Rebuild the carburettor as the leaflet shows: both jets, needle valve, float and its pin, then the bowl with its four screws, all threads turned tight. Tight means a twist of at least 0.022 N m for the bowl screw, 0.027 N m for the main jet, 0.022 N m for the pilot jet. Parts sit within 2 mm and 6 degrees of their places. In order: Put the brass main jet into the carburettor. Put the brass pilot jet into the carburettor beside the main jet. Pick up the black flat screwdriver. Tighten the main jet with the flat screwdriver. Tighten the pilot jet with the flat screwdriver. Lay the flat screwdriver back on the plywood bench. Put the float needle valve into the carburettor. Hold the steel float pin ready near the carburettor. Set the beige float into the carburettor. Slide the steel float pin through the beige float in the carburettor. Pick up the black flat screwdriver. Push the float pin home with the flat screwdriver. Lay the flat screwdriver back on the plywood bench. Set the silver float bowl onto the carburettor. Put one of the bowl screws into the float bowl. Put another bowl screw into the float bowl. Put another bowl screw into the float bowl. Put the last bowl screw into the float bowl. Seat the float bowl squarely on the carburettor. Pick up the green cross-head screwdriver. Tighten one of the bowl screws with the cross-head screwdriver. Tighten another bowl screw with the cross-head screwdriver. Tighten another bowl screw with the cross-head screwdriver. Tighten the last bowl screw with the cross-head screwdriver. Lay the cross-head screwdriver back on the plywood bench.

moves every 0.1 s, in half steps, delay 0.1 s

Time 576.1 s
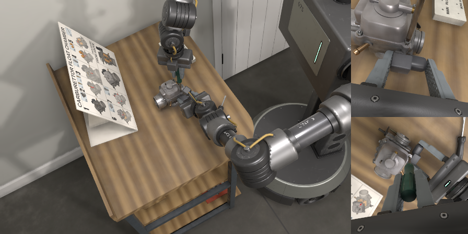C560 R471757437499600500593501464018e488669494 L474791437460557572587500549050e523719336

R502502500498580500500
R502502500498534500500
hold
R500500500
R500494500
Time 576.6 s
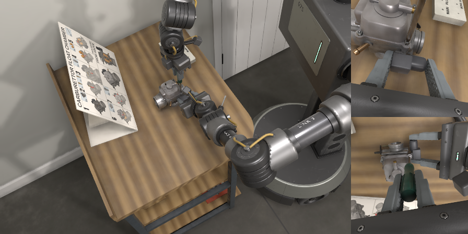C560 R471757437499600500559501420018e486672495 L474791437460558571587500549050e523719336

R500488500
R502488500
R500490500500494500500
R500496500500454500500
R498498500500408500500
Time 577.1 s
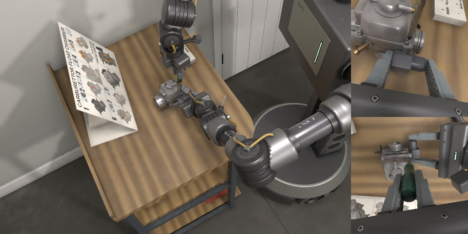C560 R471755437500600500562500422018e487670495 L474791437460558571587500549050e523719337

R500500502500380500500
R500498502500374500500
R500498500500376500500e513474494
R500500500500372500500
R500500500500372502500
